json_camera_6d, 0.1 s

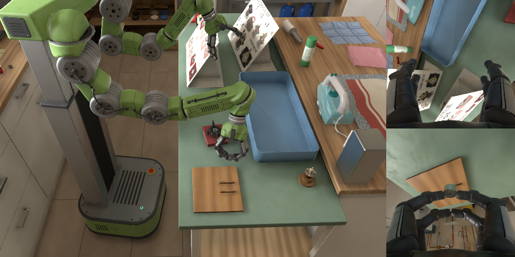R 135 114 1174, -13 92 38, 95 23 -22, 18, tips 18 -17 132, 18 16 131, -18 8 128, -18 -8 128. L 148 -365 1376, 50 61 62, -78 62 2, 126, tips 18 74 147, 18 -74 147, -18 -74 147, -18 74 147. Camera 1026, 0 -69 -72
{"right": {"position": [0.135, 0.114, 1.174], "rotation": [0.290, -0.333, 0.897, 0.948, 0.227, -0.222], "gripper": 0.018, "thumb": [0.018, -0.017, 0.132], "index": [0.018, 0.016, 0.131], "middle": [-0.018, 0.008, 0.128], "ring": [-0.018, -0.008, 0.128]}, "left": {"position": [0.148, -0.365, 1.376], "rotation": [0.374, 0.492, -0.786, -0.782, 0.623, 0.018], "gripper": 0.126, "thumb": [0.018, 0.074, 0.147], "index": [0.018, -0.074, 0.147], "middle": [-0.018, -0.074, 0.147], "ring": [-0.018, 0.074, 0.147]}}

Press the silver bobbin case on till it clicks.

{"right": {"position": [0.131, 0.095, 1.190], "rotation": [0.001, -0.367, 0.930, 1.000, 0.004, 0.000], "gripper": 0.003, "thumb": [0.018, -0.012, 0.129], "index": [0.018, 0.009, 0.128], "middle": [-0.018, 0.009, 0.128], "ring": [-0.018, -0.009, 0.128]}, "left": {"position": [0.148, -0.366, 1.376], "rotation": [0.373, 0.492, -0.786, -0.782, 0.623, 0.019], "gripper": 0.126, "thumb": [0.018, 0.074, 0.147], "index": [0.018, -0.074, 0.147], "middle": [-0.018, -0.074, 0.147], "ring": [-0.018, 0.074, 0.147]}}
